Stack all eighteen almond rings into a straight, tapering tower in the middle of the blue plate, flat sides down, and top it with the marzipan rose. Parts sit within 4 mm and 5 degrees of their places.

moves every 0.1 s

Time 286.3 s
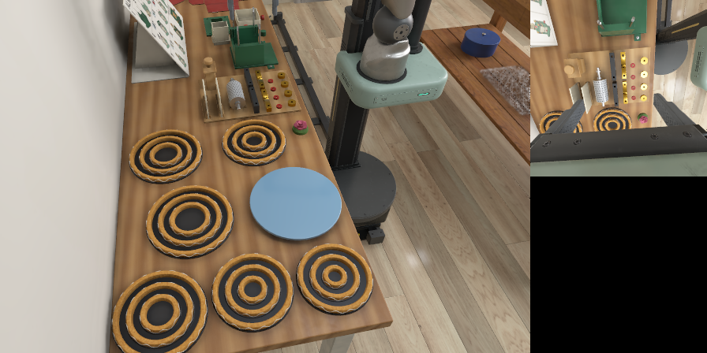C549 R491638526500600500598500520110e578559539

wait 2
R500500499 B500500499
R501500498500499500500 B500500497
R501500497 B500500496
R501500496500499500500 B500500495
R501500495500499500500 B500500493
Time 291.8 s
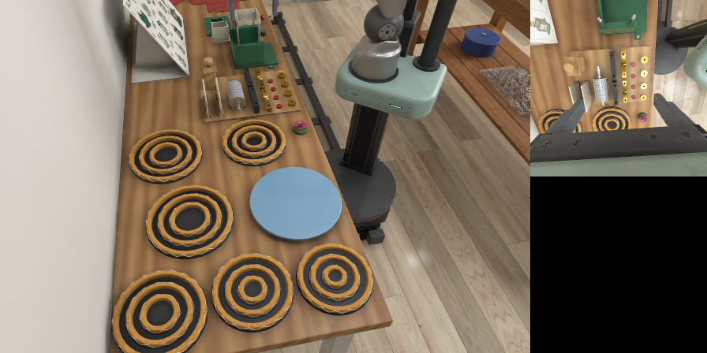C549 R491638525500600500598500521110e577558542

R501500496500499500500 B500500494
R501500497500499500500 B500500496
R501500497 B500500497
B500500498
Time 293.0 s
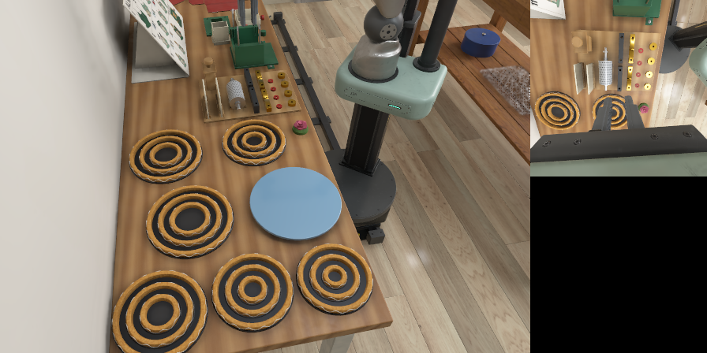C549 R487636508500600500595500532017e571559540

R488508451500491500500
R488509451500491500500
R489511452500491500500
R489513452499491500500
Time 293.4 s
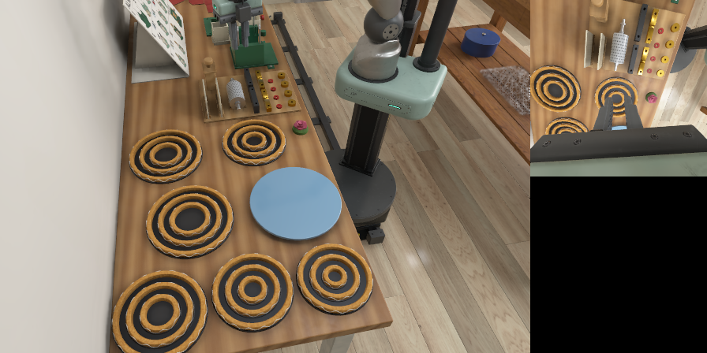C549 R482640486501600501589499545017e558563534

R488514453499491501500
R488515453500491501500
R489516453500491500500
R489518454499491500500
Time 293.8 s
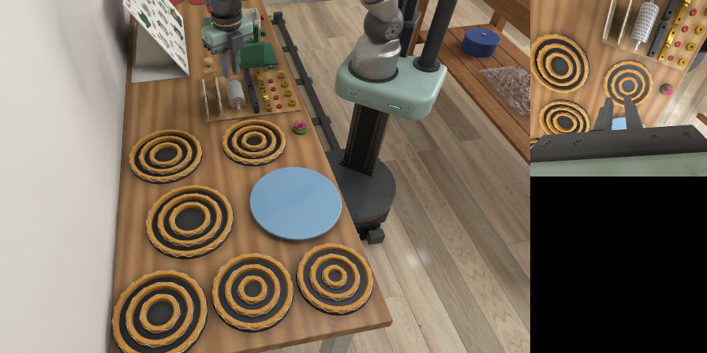C549 R478646467500600501583499556017e545570525

R489519455499491500500
R489520455500490500500
R490522456500491501500
R490524457499491501500
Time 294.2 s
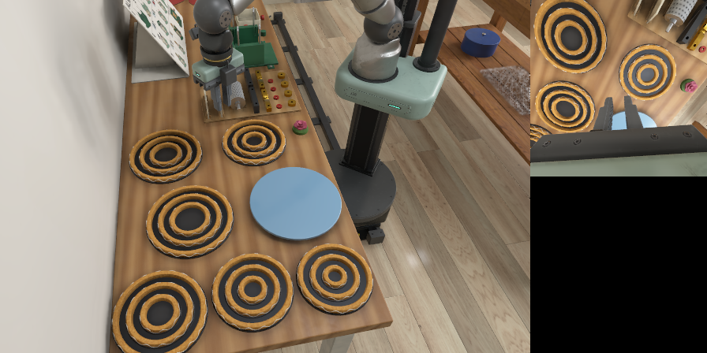C549 R473657445500600500573500569017e534582512

R490525458499491500500
R489528459500491500500
R491531461500491501500
R491534463500491501500
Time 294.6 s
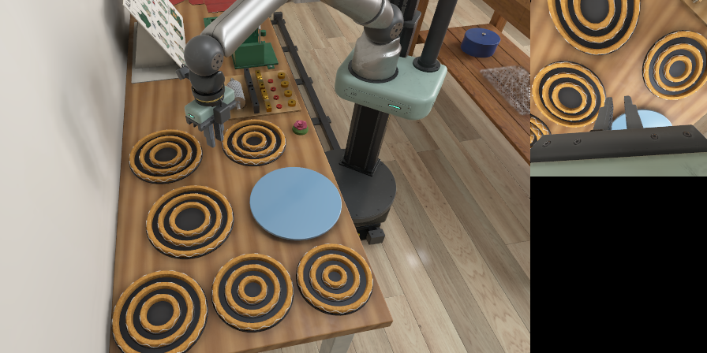C549 R469668429500600501564499577017e526598498

R492537467499491500500
R493540472499491500500
R495538480500492500500
R497534487500493501500
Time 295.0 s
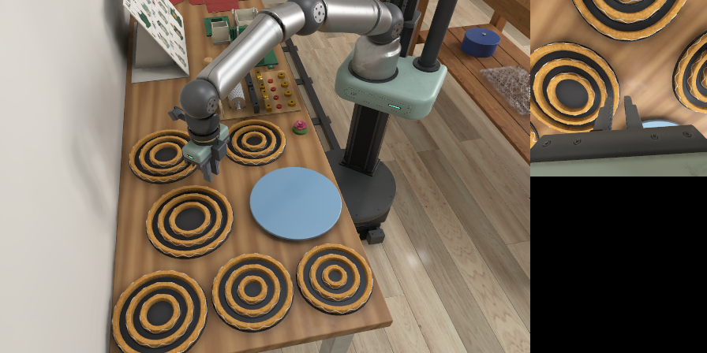C549 R466687416500600501552499586017e522616487

R498526494499495501500
R499517498499497500500
R500509499500498500500
hold
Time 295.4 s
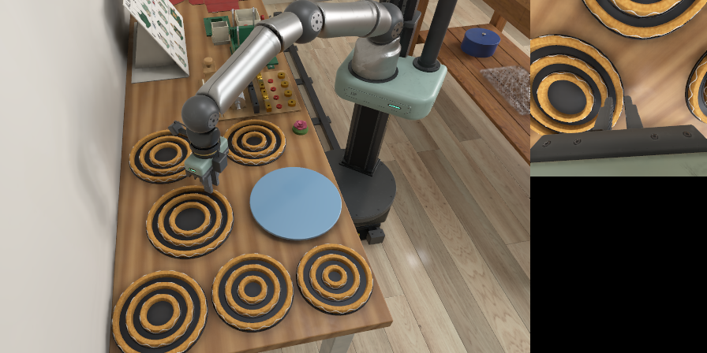C549 R466693415500600500547500588017e521621485

hold
hold
R498506502
R497512504
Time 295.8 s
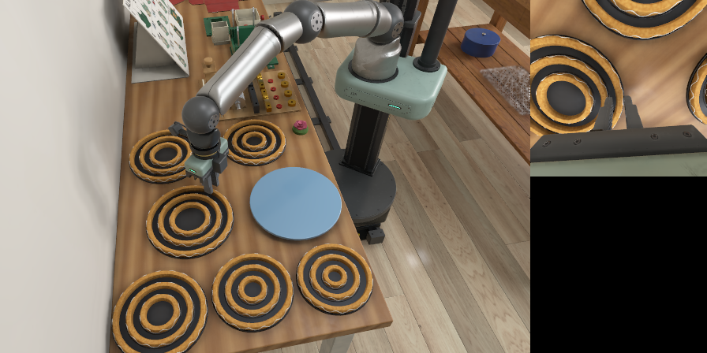C549 R465695415500600500548500588017e521621485

R498514503
R500511501
R500507500
hold
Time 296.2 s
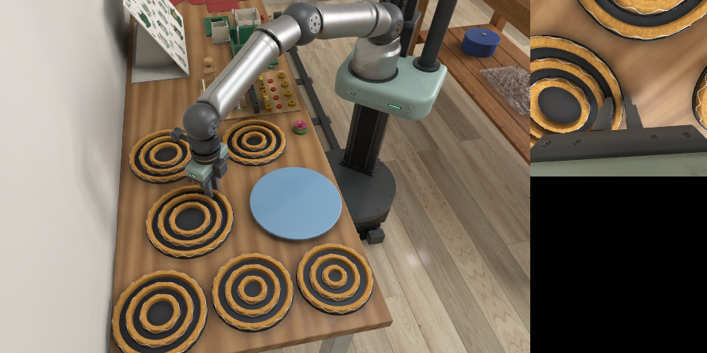C549 R465699416500600500548500588017e520622485

hold
R500500500500500500491
hold
hold
hold
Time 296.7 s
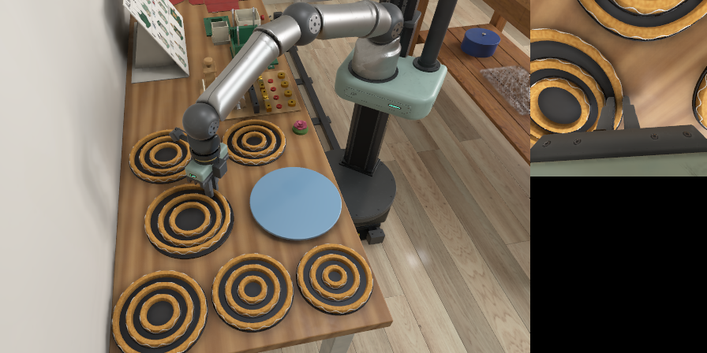C549 R465699416500600500548500588012e520623485

hold
hold
R500490500
R501479500
R503472500499497500500
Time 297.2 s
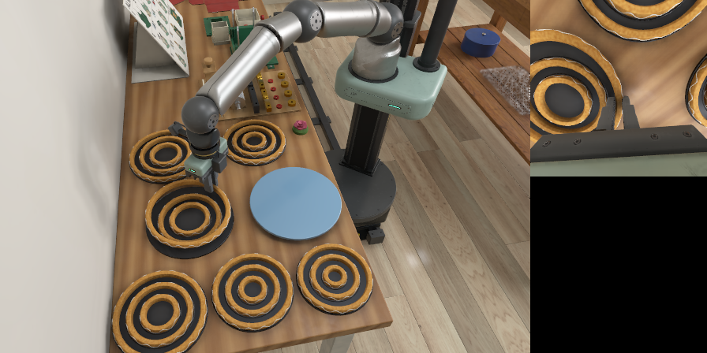C549 R465693416500600500547500588011e521621486

R507471502499492500500
R519470506500489500500e506467515
R532472509500487500500
R540481512500486500500
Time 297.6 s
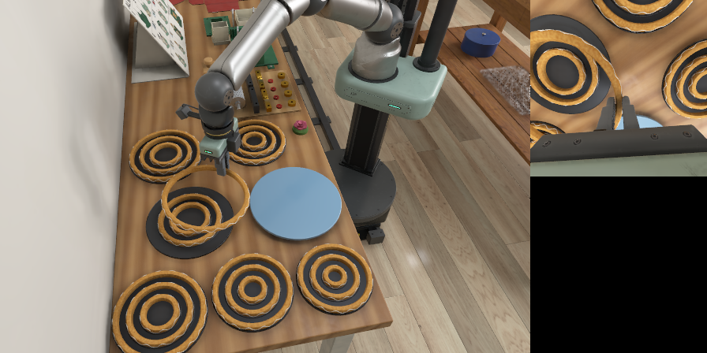C549 R473682418500600500533500594011e524607492

R544490513500486500500
R546497513500486500500
R546502514500486499500
R545506514500487499500
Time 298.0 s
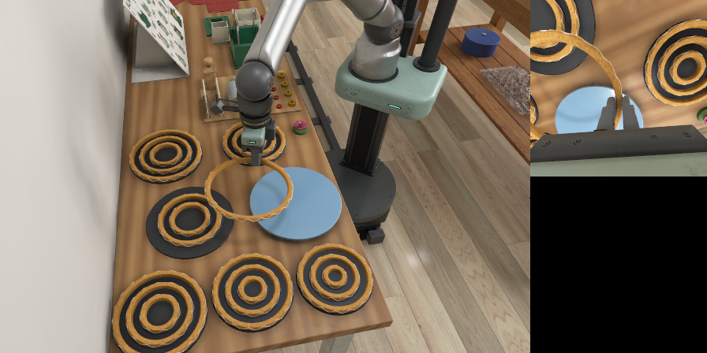C549 R496680425500600500509500600011e531590501

R545508513500487500500
R540510512500488500500
R532511510500490499500
R522509507500492499500
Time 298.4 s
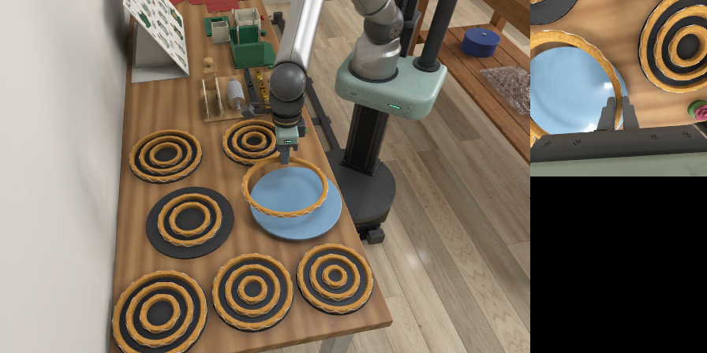C549 R511684430500600500494500600011e537583505

R514507504500495500500
R507504502
hold
hold
hold
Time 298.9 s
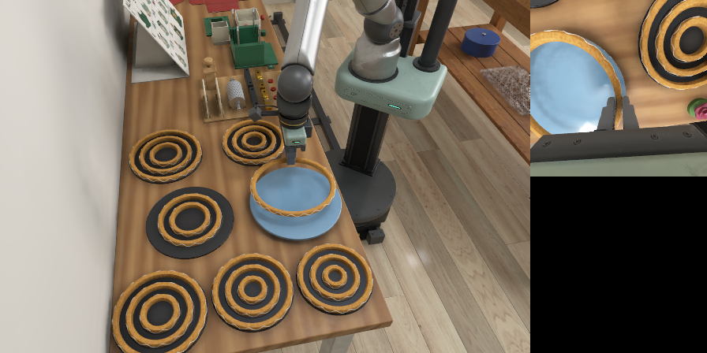C549 R515686431500600500489500599010e538582506

R503507498500499500500
R506513498
R504513499
R501510499
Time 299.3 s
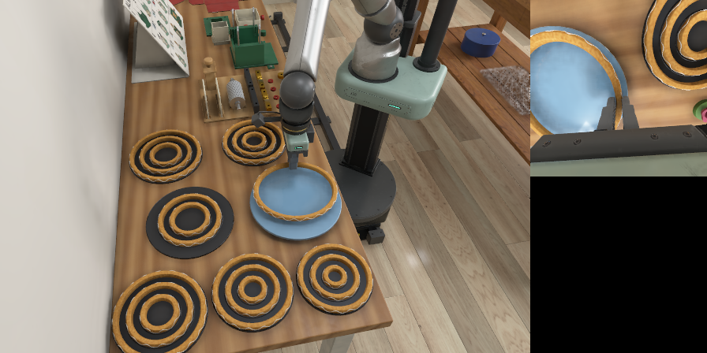C549 R516691431500600500488500599010e538583504

R500511500
R500512500
R500508500
R500504500500500500513
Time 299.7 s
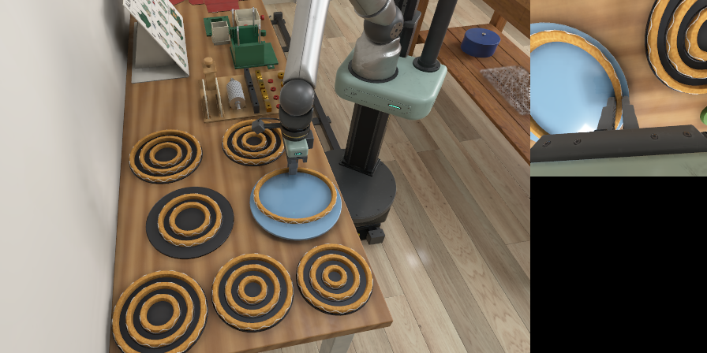C549 R516695431500600500488500599010e536585502

hold
hold
hold
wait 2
R500493500
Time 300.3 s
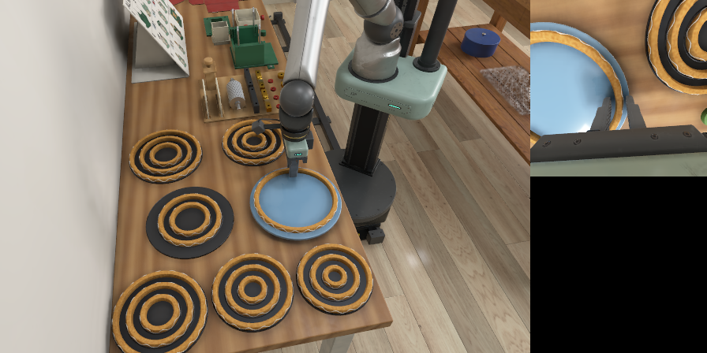C549 R516695431500600500488500599023e536585502

R498487500
R487487500500499502500
R473490499500497503494
R460493499499496505500
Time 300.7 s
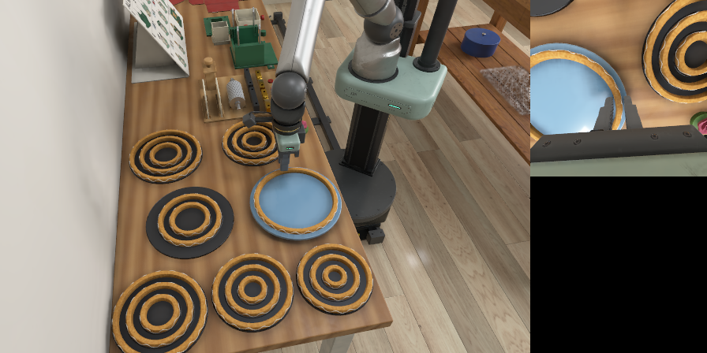C549 R508690430497600500485500599017e536584504

R450496499499496506500
R446498499499495507500
R445500499499495507500
R446501499498495507500
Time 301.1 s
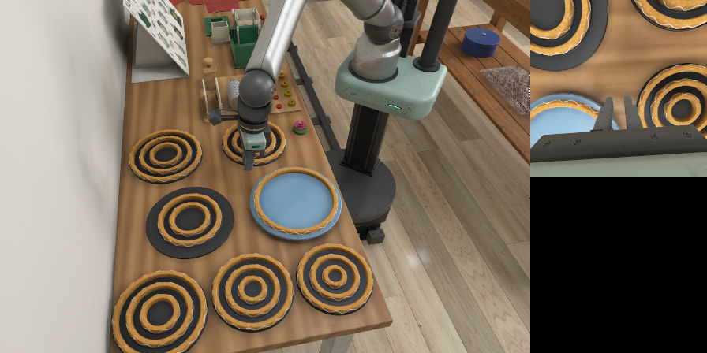C549 R484689430487599497478500598017e530590504

R446502498498495507500
R446502498498495507500
R446503498498495507500
R446505499498495507500
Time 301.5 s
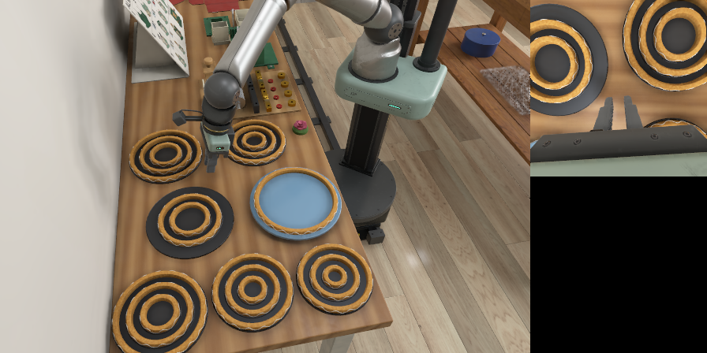C549 R460690429477597493471500596017e522599503

R448506498498495507500
R454506498498496506500
R461506498498496505500
R472507498498497504500
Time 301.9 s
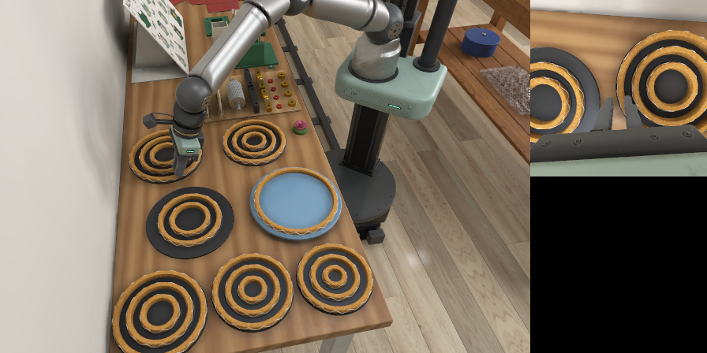C549 R442693428471595489465500594017e515611501

R483507499498498503500
R493504499499499502500
R498501500
hold
hold
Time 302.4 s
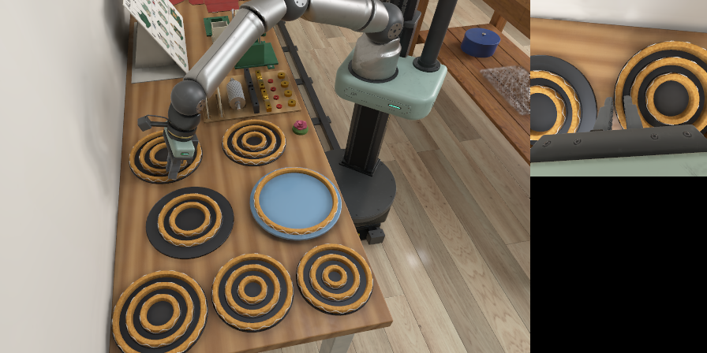C549 R438695428469594487463500593017e513614501

R501502500
R502504500
R501507500
R500508500
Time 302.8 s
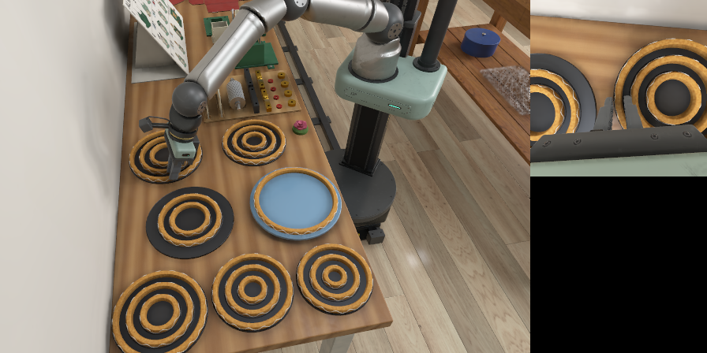C549 R438696428468594487463500593017e513614501

R500507499
hold
R500501500
R500500501500500500491
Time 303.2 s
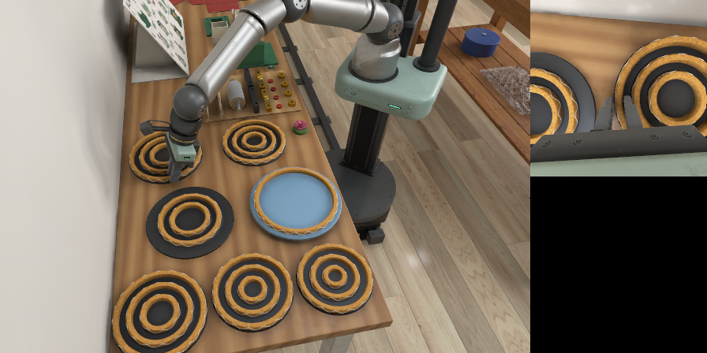C549 R438698427468594487463500593017e513615500

hold
R500500500
hold
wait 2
R500490500
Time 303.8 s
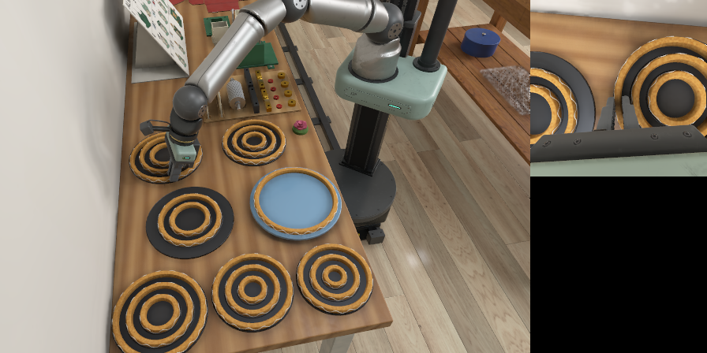C549 R438698428468594488463500593011e513615500

R501479500
R504473498
R510473495
R521474489
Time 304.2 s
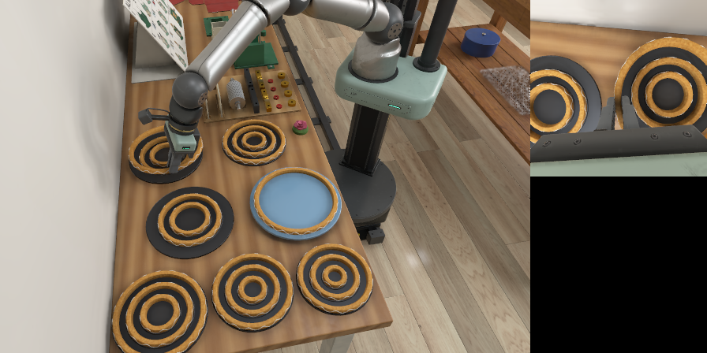C549 R440688427468594487463500593011e515610501

R532475484
R539481481
R542487480e518481495
R543492479
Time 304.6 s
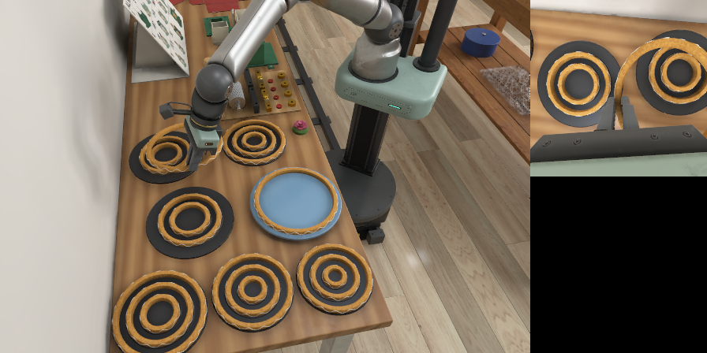C549 R457679419468594487463500593010e523600499

R542495479
R543496478
R543498478
R543499479
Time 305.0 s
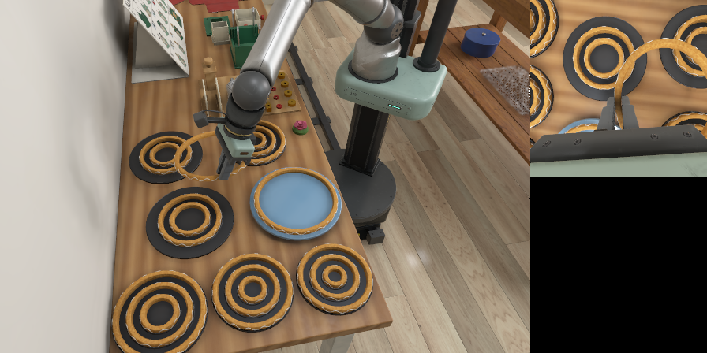C549 R476677409468594487463500593010e532595495

R543501479
R543501479
R543502479
R543503479
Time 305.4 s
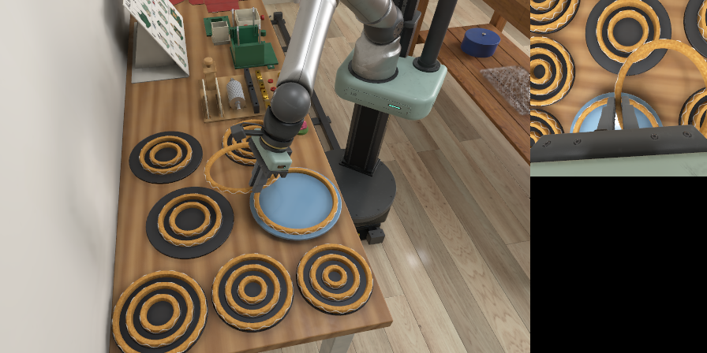C549 R495678400468594487463500593010e540593489

R543505478
R542505478
R542506479
R538506482
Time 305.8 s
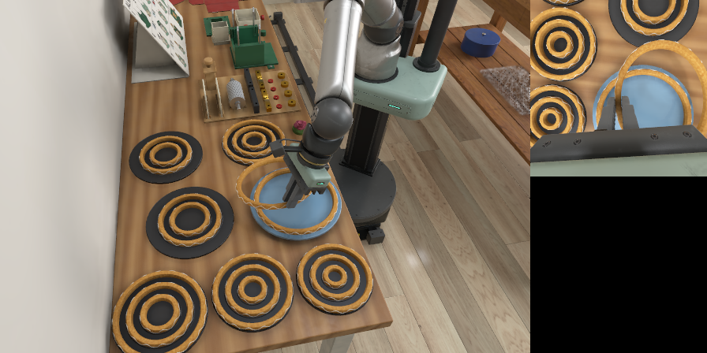C549 R514680391468594487463500593010e548594482

R531506485
R522506489
R514505493
R506503497
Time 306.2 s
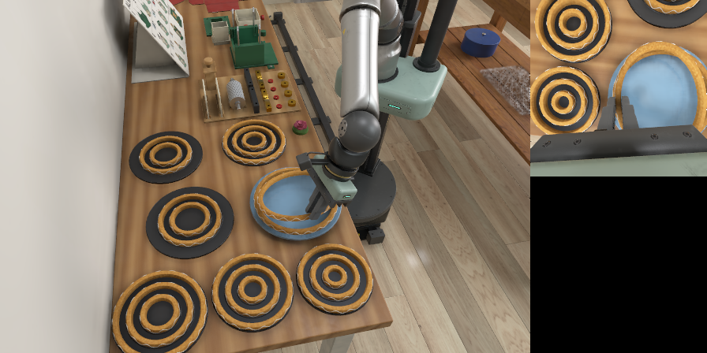C549 R525683386468594487463500593010e553595477

R502501499
hold
hold
R500509501
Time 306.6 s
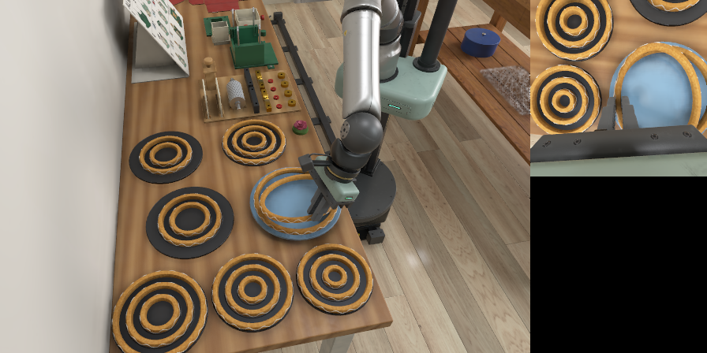C549 R525683385468594487463500593010e553596477

R500518501
R500519500
R500515501
R500509501
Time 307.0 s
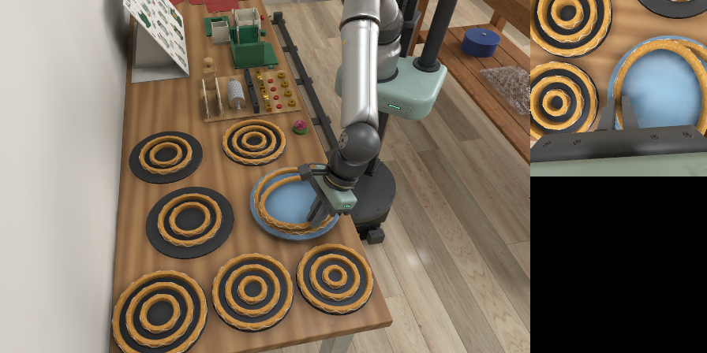C549 R525690386468594487463500593010e552598475

R500504500500500500513
hold
hold
R500500500
hold
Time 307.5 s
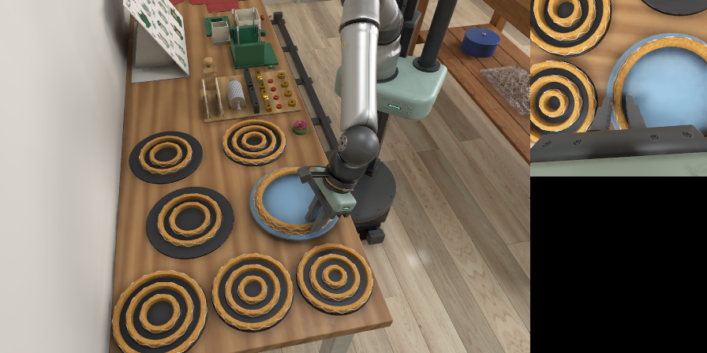C549 R525692386468594487463500593023e552599475

hold
R500494500
R498487499500500501500
R488486495498498504500
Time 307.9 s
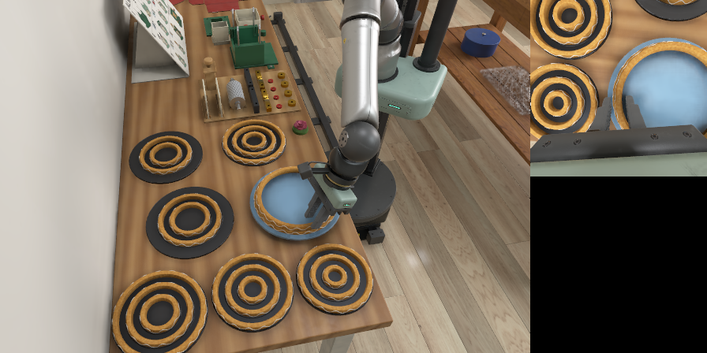C549 R524688385467593487463500593023e553598475

R475489489497495507477
R461492482496493510500
R453495477494492512500e489514495
R450498476493491513500
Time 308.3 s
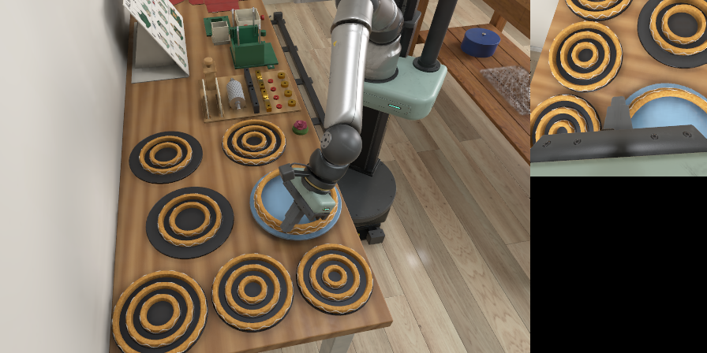C549 R510685378457587478454500589000e550601474

R450499476493490513500
R450501476492490512500
R449502476491491512500
R450503475491491512500
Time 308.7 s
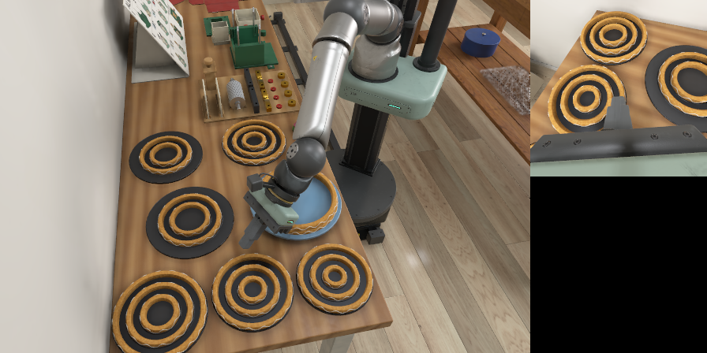C549 R487685367446575461442500581000e544610471

R452504474491490512500
R451506476490490512500
R453507476490490511500
R460510478491491509500
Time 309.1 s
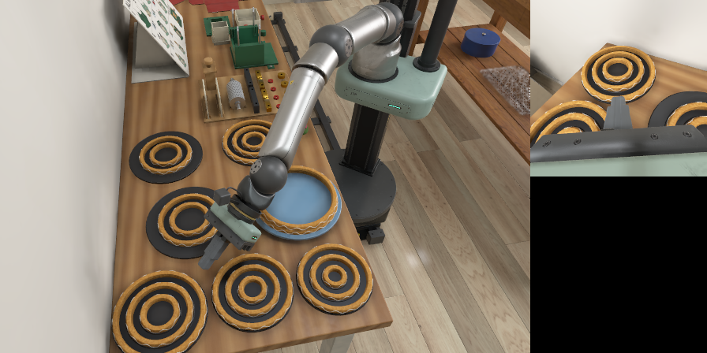C549 R466687356442559444431500572000e537628468

R466512482492493508500
R477511488493495506500
R488511494495497504500
R495506497497498502500
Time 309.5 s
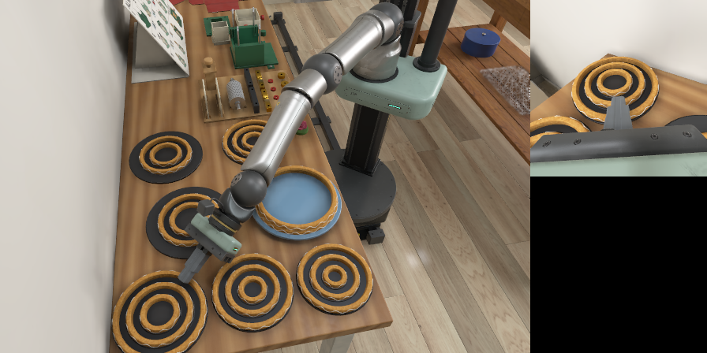C549 R456692351442548434425500566000e534646467

R498503498499499501500
hold
hold
R500502501
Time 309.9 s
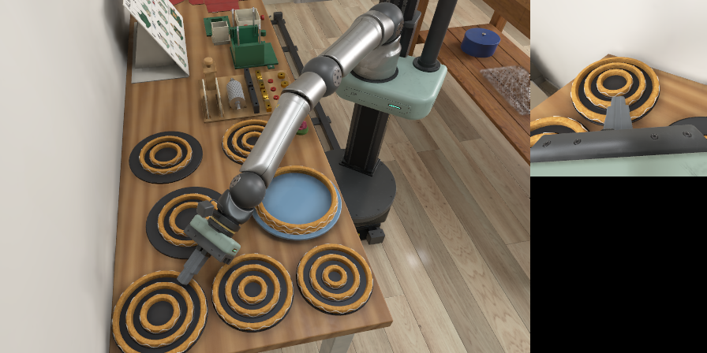C549 R455693351442547433425500566000e534648466

R500504501
R500506501
R500507501
R501504503502500498500
